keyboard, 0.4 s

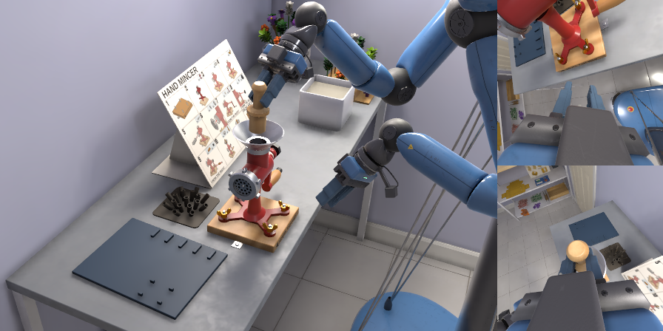R 34 557 1108, -52 62 -59, -76 -1 65, 23. L 199 794 1052, -62 79 -3, 64 52 57, 32. Base. Camera 901, 1 55 83, 100 -1 0

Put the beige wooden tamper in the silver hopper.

R> d1 f19 s1 x22
